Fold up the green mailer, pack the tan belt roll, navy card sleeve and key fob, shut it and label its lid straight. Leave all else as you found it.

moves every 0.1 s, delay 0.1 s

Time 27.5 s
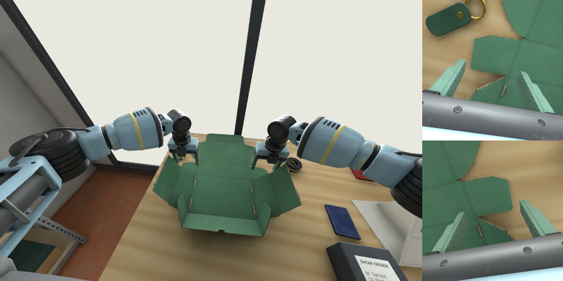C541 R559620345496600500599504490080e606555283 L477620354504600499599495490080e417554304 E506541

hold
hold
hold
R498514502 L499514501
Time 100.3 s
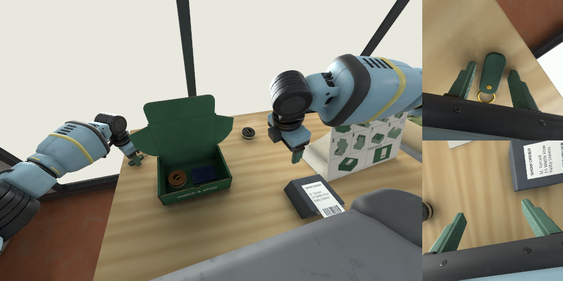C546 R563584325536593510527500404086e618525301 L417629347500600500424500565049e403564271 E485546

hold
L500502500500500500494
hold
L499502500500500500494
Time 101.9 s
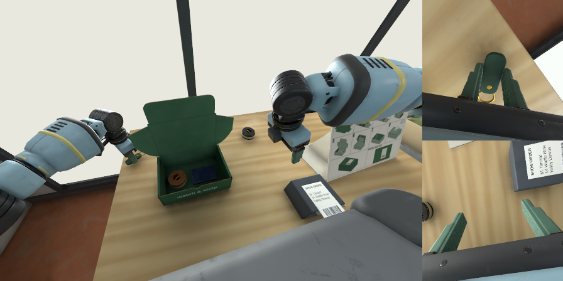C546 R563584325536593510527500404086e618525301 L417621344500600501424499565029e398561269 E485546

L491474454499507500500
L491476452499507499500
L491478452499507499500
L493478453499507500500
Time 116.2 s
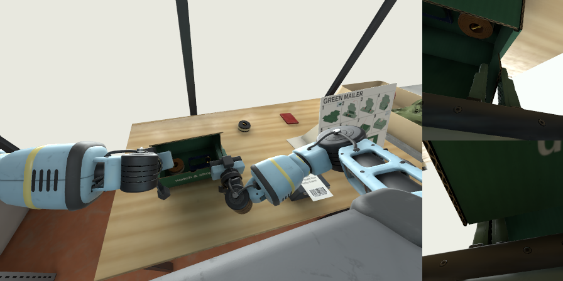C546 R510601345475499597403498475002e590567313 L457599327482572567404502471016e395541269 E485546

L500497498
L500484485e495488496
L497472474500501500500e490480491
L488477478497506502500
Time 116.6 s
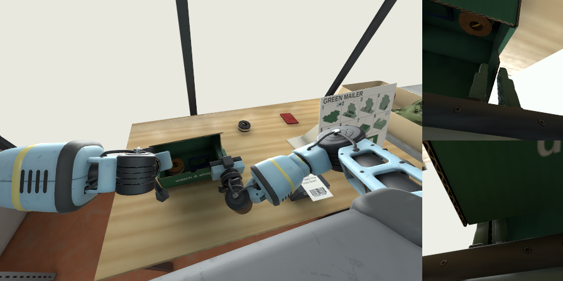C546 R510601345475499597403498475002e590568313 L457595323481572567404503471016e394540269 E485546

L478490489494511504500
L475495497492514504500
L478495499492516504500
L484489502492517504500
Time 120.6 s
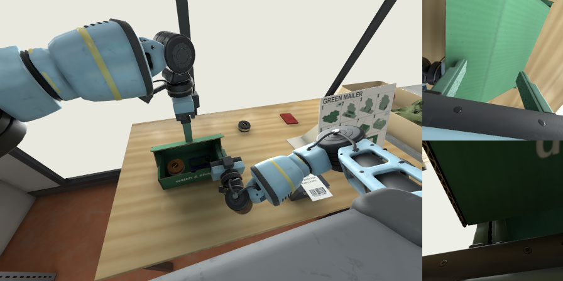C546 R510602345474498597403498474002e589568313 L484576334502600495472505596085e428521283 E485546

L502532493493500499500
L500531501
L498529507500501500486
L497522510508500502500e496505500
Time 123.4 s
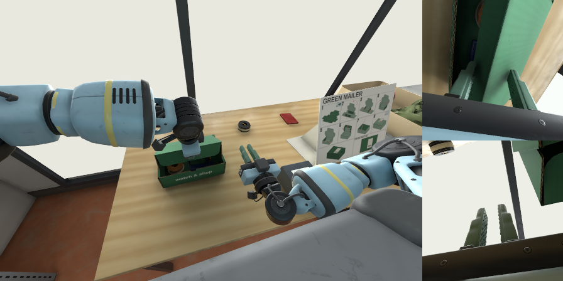C546 R535591337475500597403497475018e618562299 L484598335489591539475459588049e423523282 E485546

L501514494503500501500
L501514493496500499506
L502512493489500497500
L502510493485500496513
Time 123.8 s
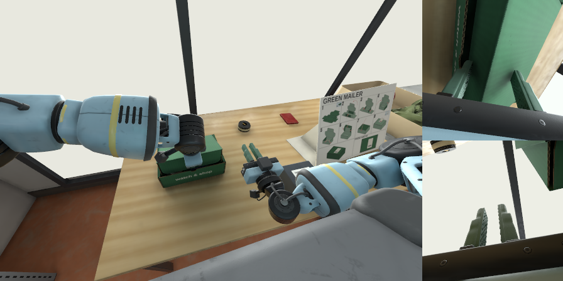C546 R535591337475500597403497475018e619562299 L485603332490592537475461589060e424526282 E485546

L502509492487500496500e499507501
L502509491491500497513
L503511490492500498500
L503513491492500498504
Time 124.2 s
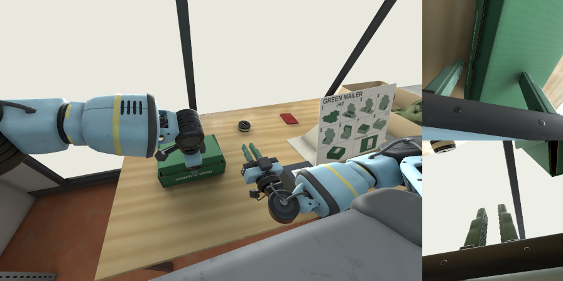C546 R535592337475500597403497475018e618562299 L486606329493597525474474593086e423528283 E485546

L502515493493500498500
L501516495
L501511496497500499500
hold
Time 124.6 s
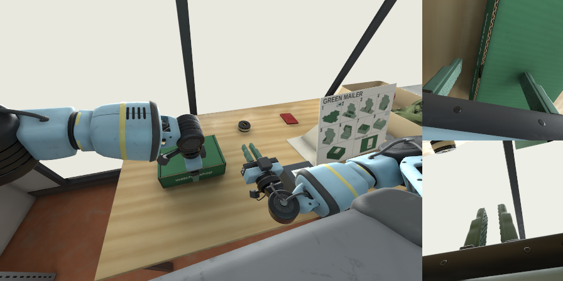C546 R535592337475500597403497475018e619562299 L486611326495598518473481594091e424532283 E485546

hold
hold
L492483496
L481466493e480478491
L467465491e469475485
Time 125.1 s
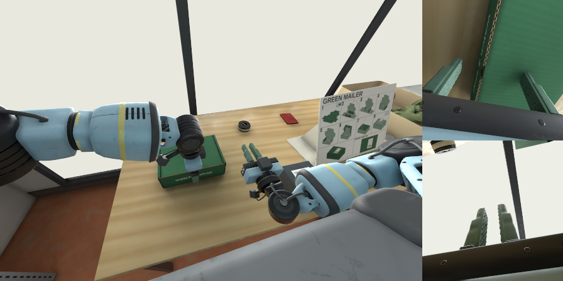C546 R535592337475500597403497475018e618562299 L484607325495598517473482595090e419528281 E485546

R500500500 L458476486
L452481485
L451484485
L451483485e459489470
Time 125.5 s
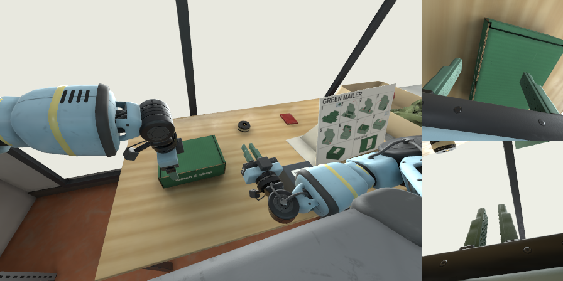C546 R535592337475500597403497475018e619562299 L466597320496598517473483595090e401523271 E485546

L451484484e462490467
L451483485e464492465
L451485485e465497463
L452484485e467499461
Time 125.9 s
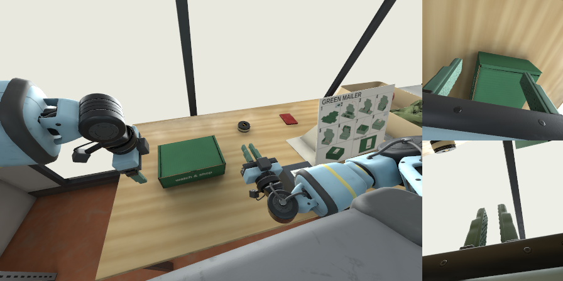C546 R535592337475500597403497475018e618563299 L447591314496598517473483595090e388520260 E485546

L455484486e473498463
L472490491
hold
L500500501
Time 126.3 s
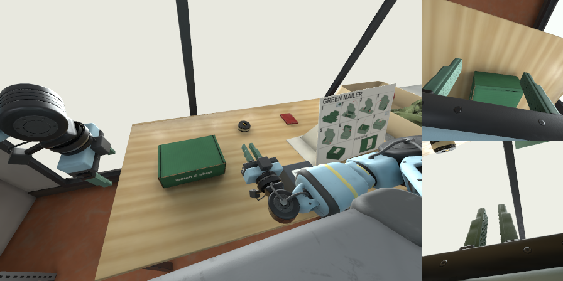C546 R535592337475500597403497475018e619562299 L430584308496598517473483595090e377519246 E485546

hold
B500500499
B498499492
B494498480
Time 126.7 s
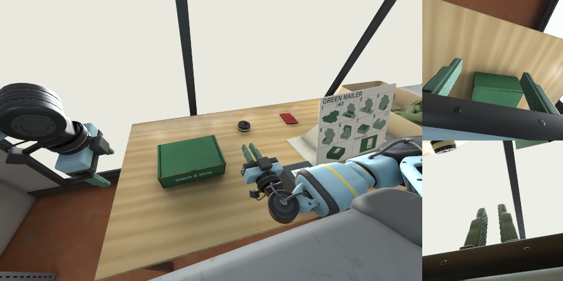C546 R535592337475500597403497475018e619562299 L429584308496599517473483595090e377519246 E485546

B489498465
B485497452
B482496441
L500500499 B480496433
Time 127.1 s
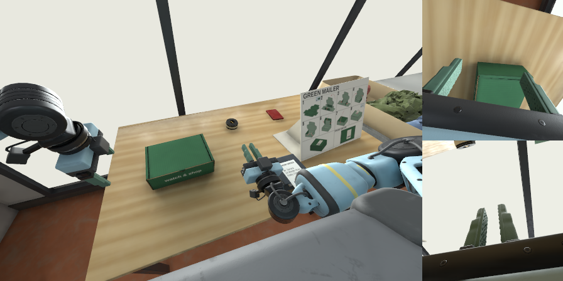C546 R535592337475500597403497475018e621562295 L429584308496599516473483595090e379519248 E485546

B478496428
B478495426
B479495428
B480496434
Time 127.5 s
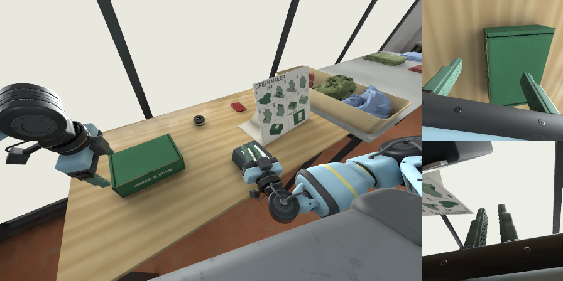C546 R535592337475500597403497475018e619562299 L429584308495599516473483595090e377519246 E485546

B482496442
B485497452
B489498464
B494499478
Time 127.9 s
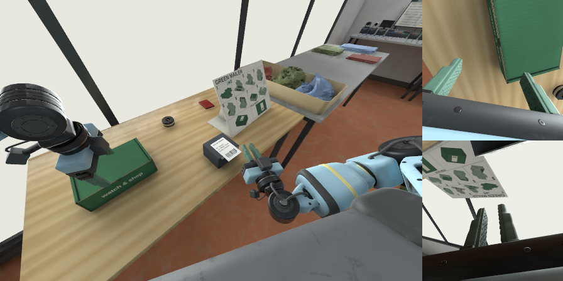C546 R535592337475500597403497475018e619562298 L429584308495599516473483595090e377519247 E485546

hold
hold
hold
hold
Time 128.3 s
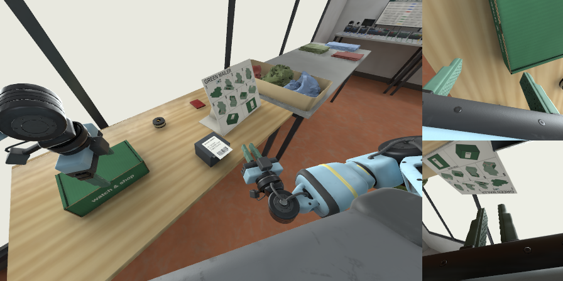C546 R535592337475500597403497475018e619562299 L429584308495599516473483595090e377519245 E485546

hold
R498501499502497493500
R496501499503493486500
R496501500504492483500
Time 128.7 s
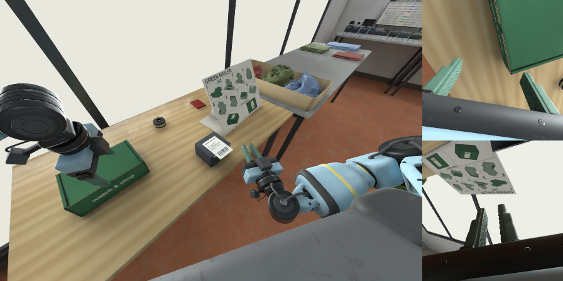C546 R535592337472500596404505472018e620561298 L429584308495599517473483595090e377519246 E485546

R496501499504491483500
R495502499504491483500e507488497
R496502499504492483503
R496502499504492483500e509493493
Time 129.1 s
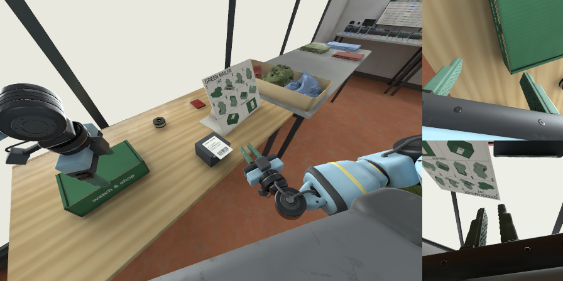C546 R533593337460503592413530461018e623556297 L429584308495599516473483595090e377519246 E485546

R496502499504491483504e511496489
R496503499504491483500e509493492
R496503499504492484503
R496502499504492484500e507495493
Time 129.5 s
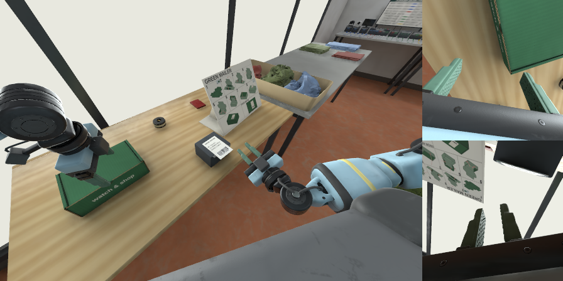C546 R531594336450509586429553454027e627553294 L429584308495599517473483595090e377519246 E485546

R496503498504492483503e509496492
R497503498504491483500
R497502499504491483503
R497503499504492483500
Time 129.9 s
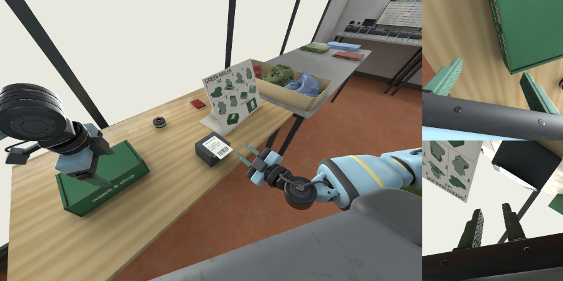C546 R529595335444516581448569450030e629552291 L429584308495599517473483595090e377519246 E485546

R496503499504492484504e504496496
R497503499504492484500
R498504499504492483500
R497503499505491483500
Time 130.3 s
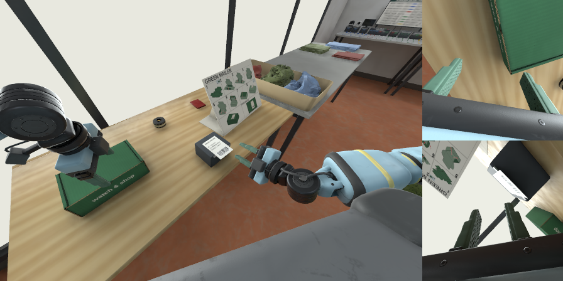C546 R528596335439527574477584450037e631548290 L429584308495599517473483595090e377519246 E485546

R497503499504491483506e500493500
R497504499504492483500
R497503499504492483503
R498504499504492483500e499494503
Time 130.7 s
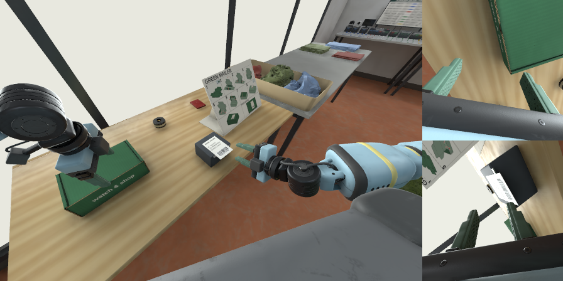C546 R527598335438537569502589454043e631546290 L429584308495599517473483595090e377519246 E485546

R498504500504492484511e497495504
R495509503504493486500e492496510
R491513507503494488500e486496516
R493510505502497493500e489499512
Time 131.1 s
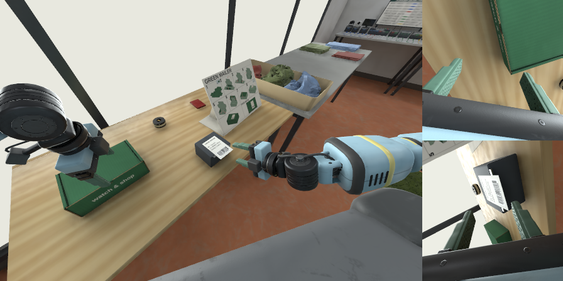C546 R525600335440547565527588461057e629543293 L429584308495599516473483595090e377519246 E485546

Re495499505
R501500500500500500500
hold
hold
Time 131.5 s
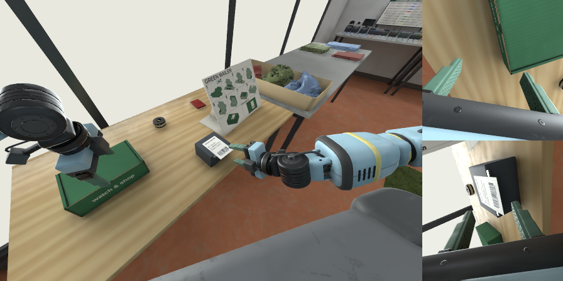C546 R524602336441550564534587464057e626543296 L429584308495599517473483595090e377519246 E485546

hold
hold
R496507505500500500497
R492515511
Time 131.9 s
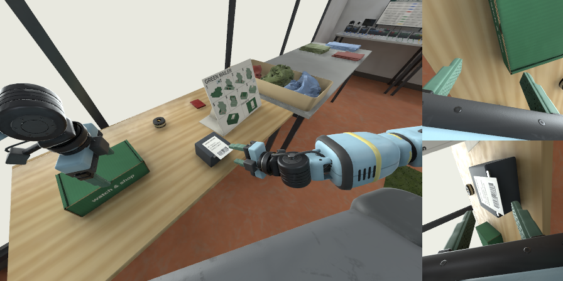C546 R524602336441550564534587463057e626543296 L429584308495599517473483595090e377519246 E485546

R488516514500499500494
R487513514
R489510512500500500497
R492507509500500500494
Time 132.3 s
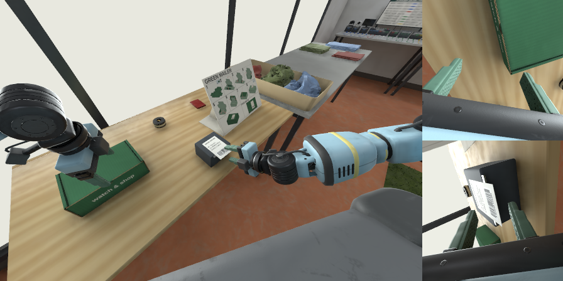C546 R519609342441550563534587464048e620546301 L429584308495599516473483595090e377519245 E485546

R494500506500500500494
R496494504500500500494
R497491504500500500494
R497492503500500500494
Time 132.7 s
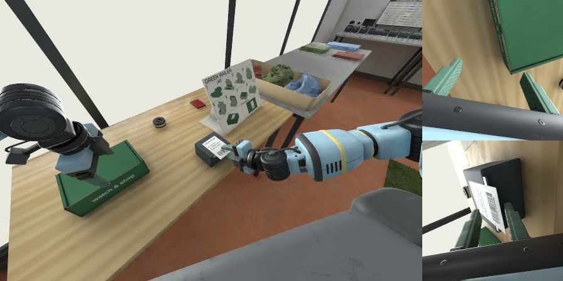C546 R517609345441550563534587464036e617546303 L429584308495599517473483595090e377519246 E485546

R498495502500500500494
R499498501500500500494
R500500500500500500494
R500500500500500500494
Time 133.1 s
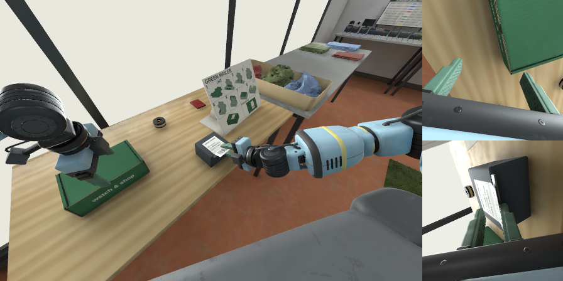C546 R516607346441550563534587464024e617544304 L429584308495599517473483595090e377519246 E485546

R500500500500500500494
R500500500500500500494
R500500500500500500495
R500500500500500500496
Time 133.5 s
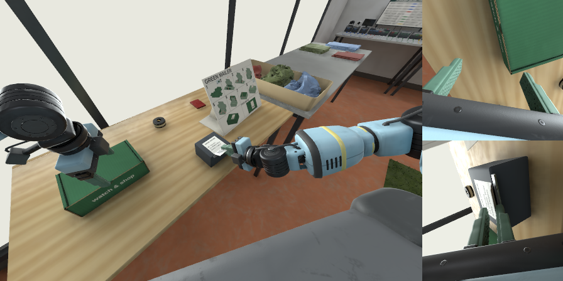C546 R516607346441550563534587464010e617544304 L429584308495599517473483595090e377519246 E485546

hold
R500500500500500500497
hold
hold
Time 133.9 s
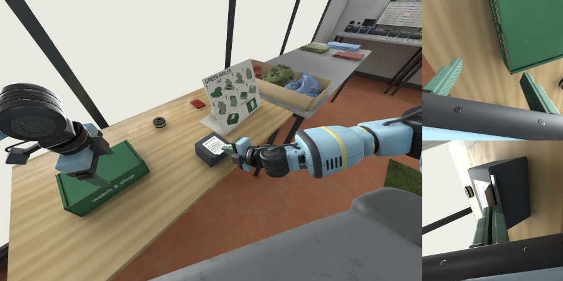C546 R516607345441551563535586463000e617544304 L429584308495599517473483595090e377519246 E485546

R498496502
R499492502
R499486502e499488501
R498480502
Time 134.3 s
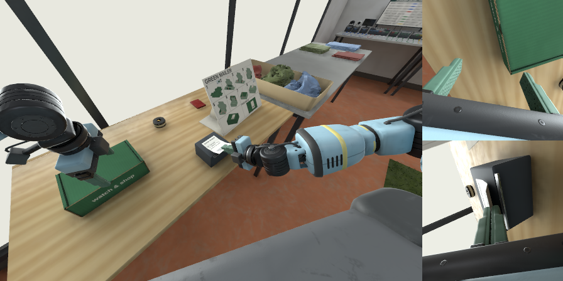C546 R515605346441550563534587464000e617543304 L429584308495599516473483595090e377519245 E485546

R498471502
R499467501
R500478500
R500492500
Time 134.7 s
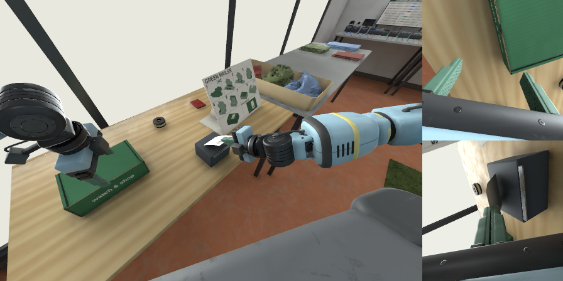C546 R515592347441550563534587464000e618534303 L429584308495599517473483595090e377519245 E485546

hold
hold
hold
hold
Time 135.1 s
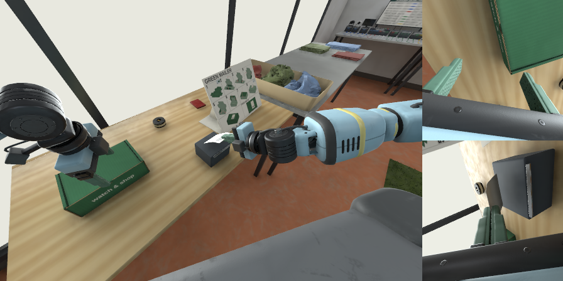C546 R515592347441550563534587464000e618534303 L429584308495599516473483595090e377519245 E485546

R484494495503503502500 L489500505500500500460
R468488491506506505500e468505522 L478500510500500500460
R460485489508507506500e458507526 L472501512500500500460
R460484488508508506500 L474501512500500500460
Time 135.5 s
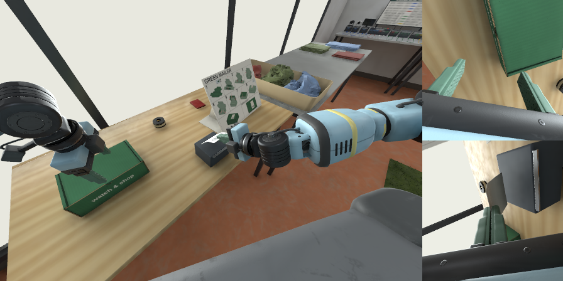C546 R506588344442544569529590467000e607536310 L423584311495599516473483595068e375520243 E485546

R462485488507508506500 L485500507500500500460
R463486489507507506500 L495500502500500500460
R463485489508507506500e447508516 L500499501500500500468
R465486489507507505500
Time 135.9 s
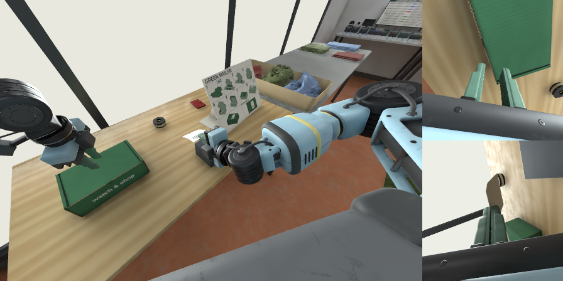C546 R490582339447531579517595475000e585541318 L418584314496599516473483595010e374521243 E485546

R478490493505504503500 L500500500
R493497497
hold
hold
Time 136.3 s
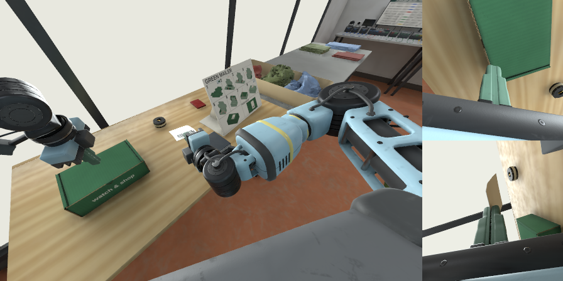C546 R482579337450524583513597480000e577542320 L418584314496599516473483595000e375521243 E485546

B501500501
B504502511
B510505527
B517508545
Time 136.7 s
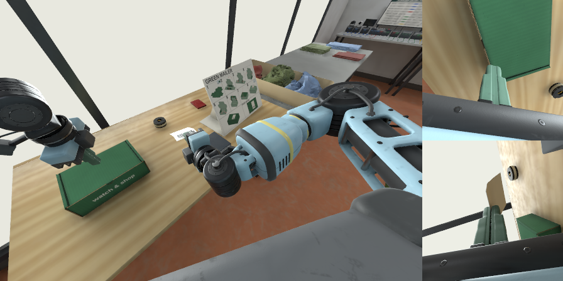C546 R482579337450524583513597480000e577542320 L418584314495599516473483595000e374521243 E485546

B522510557
B523510561
B521510557
B517508546
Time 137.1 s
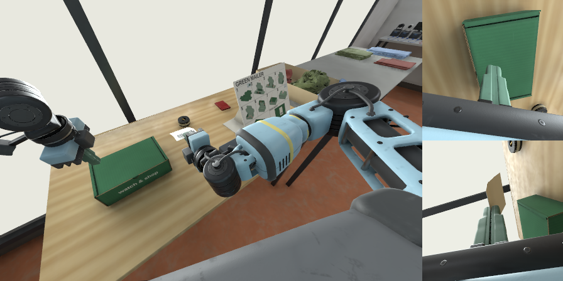C546 R482579337450524583513597479000e574542322 L418584313496599516473483595000e373521240 E485546

B511505529
hold
hold
hold
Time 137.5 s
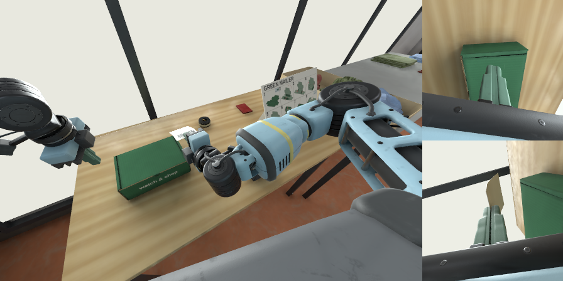C546 R482579337451524583513597479000e578542319 L418584314496599516473483595000e375521242 E485546

hold
hold
hold
hold
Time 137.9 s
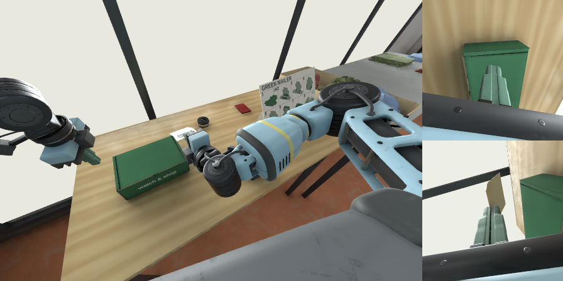C546 R482579337450524583513597480000e577542320 L418584314496599516473483595000e375521243 E485546

hold
R483505495 L510505516498496499500
R466510490 L519510533496493498500
R459512489e455511501 L523513540494492498500
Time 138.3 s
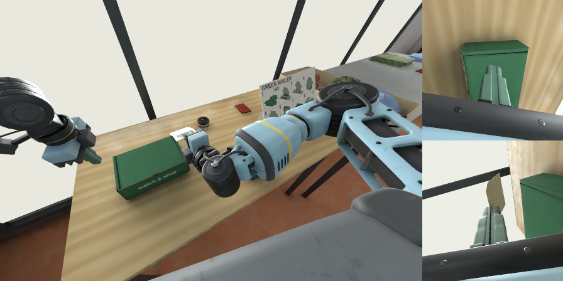C546 R480579336450524583513597480000e574543321 L419585316496599515471484594000e376521246 E485546

R460512490e456510498 L524512540495491498500
R461512488e458512495 L525511538495491498500
R463515489e461514493 L524511538495491498500
R469523496e470517492 L523512539496491498500
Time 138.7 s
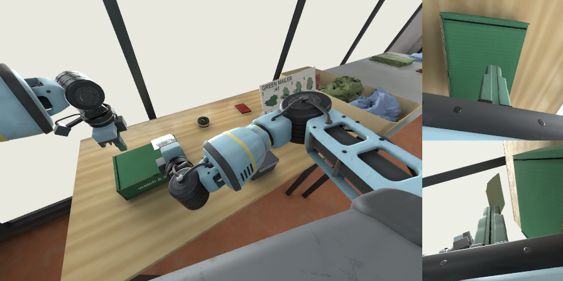C546 R462585331450524583513597480000e555548319 L430590333498600506458494591000e391524264 E485546

R478529502e480519493 L522512537496492498500
R489520503e490512496 L514506523
L505502507
L499499500501499500500
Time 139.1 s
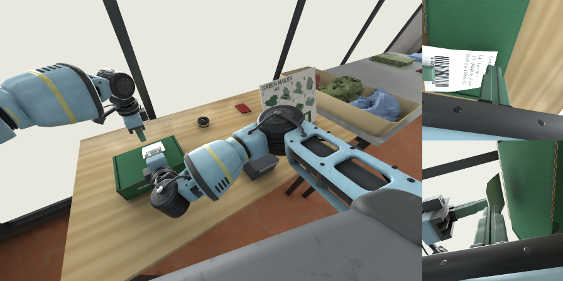C546 R452594331451524584513597480000e545555316 L439594347500600499449501586000e408530276 E485546

hold
L500500500500500500500
hold
L500500500
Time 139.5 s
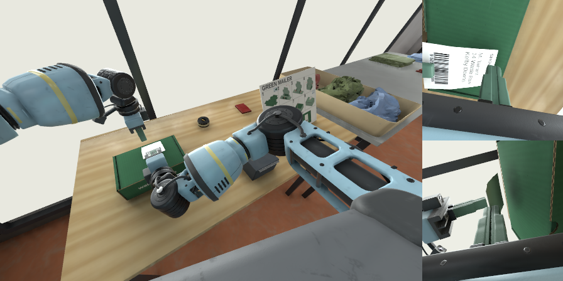C546 R452594331450524583513597480000e545555316 L438594347500600500448500586000e408530277 E485546

R500504499 L501503500
R500511499 L504509500
R500517498499500500500 L506514501
R500519498 L506515501
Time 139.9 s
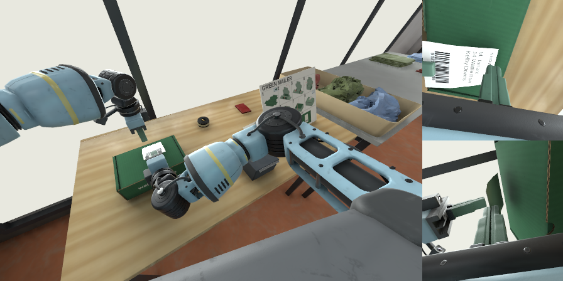C546 R452596331450524583513597480000e545556316 L439596347500600500449500586000e408531277 E485546

R500518499 L505515501
R500515499 L504515500500501500500
R500511499 L502516500
R500505499e497500499 L501516500e502505501
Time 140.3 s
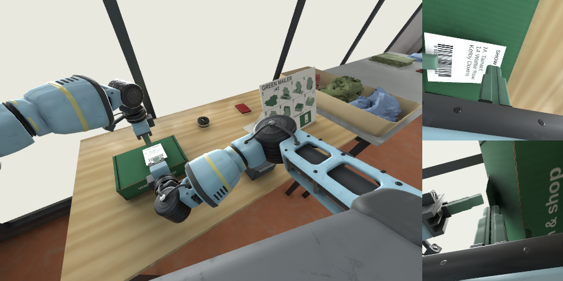C546 R452604330450524583513597479000e544562314 L442603347500600500449500586000e409535278 E485546

L500515500
L500511500
L500508500
hold
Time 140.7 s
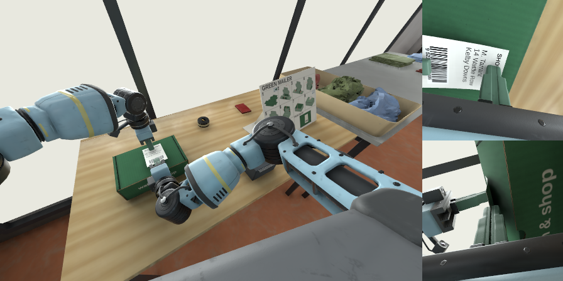C546 R452605330450524583513597479000e544561315 L442609347500600500449500586000e410537279 E485546

L500503500
hold
hold
R499497501500500501513
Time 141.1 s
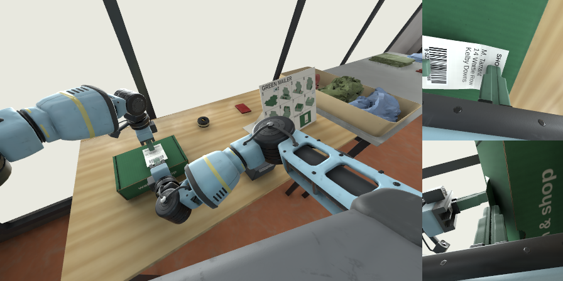C546 R452605330450525583513597479000e544561315 L442609347500600500449500586000e410537279 E485546

R499495501
R499496501500500500500
R501498498
R508496488
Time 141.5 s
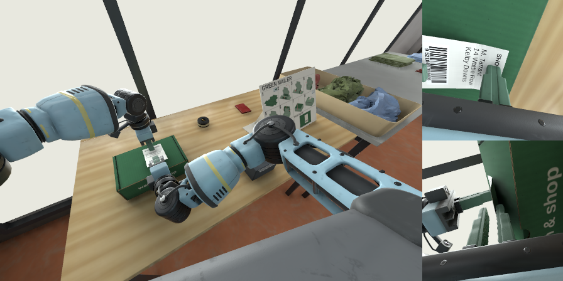C546 R452604330450524583512597479013e544561315 L442609347500600500449500586000e410537279 E485546

R517492478500500500504 L500502500
R525489482e513494505 L501495498
R530487492500500500503e520490507 L503488495
R532486500e527488508 L509487486
